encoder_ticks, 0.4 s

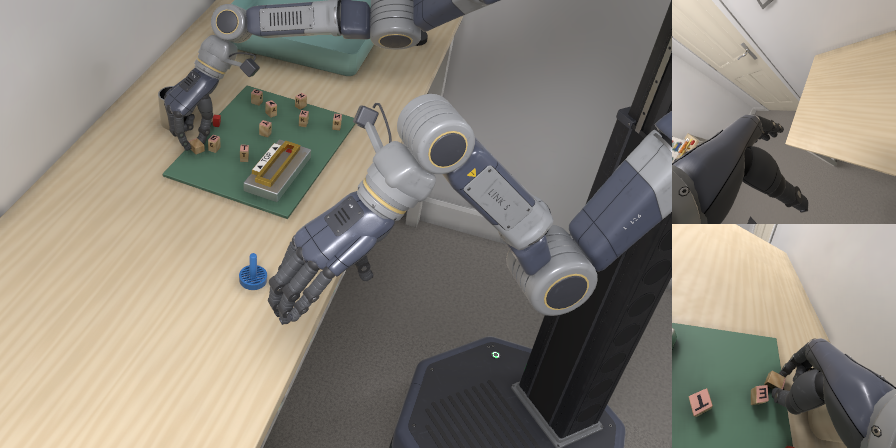R joints 60 52 -49 35 72 -58 -56, 543 -520 24, -2 9 -100, 98 18 0, 6, tips 15 31 124, 16 60 126, 7 44 71, -9 40 63, -21 39 56. L joints -7 46 -6 91 -3 -100 11, 583 119 271, 0 0 -100, -100 0 0, 96, tips 15 12 123, 21 -106 124, 4 -106 125, -13 -107 122, -28 -104 102. Torso joints 650. Base. Camera 900 698 985, -36 -64 -68, -90 44 7
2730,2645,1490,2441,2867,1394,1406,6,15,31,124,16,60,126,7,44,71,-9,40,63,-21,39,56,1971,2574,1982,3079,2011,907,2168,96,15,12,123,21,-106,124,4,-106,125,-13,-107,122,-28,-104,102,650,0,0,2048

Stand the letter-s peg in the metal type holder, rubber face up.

2770,2623,1465,2577,2799,1376,1551,0,16,46,120,18,44,121,7,44,67,-9,40,59,-20,40,54,1971,2574,1982,3079,2011,907,2168,96,15,12,123,21,-106,124,4,-106,125,-13,-107,122,-28,-104,102,650,0,0,2048
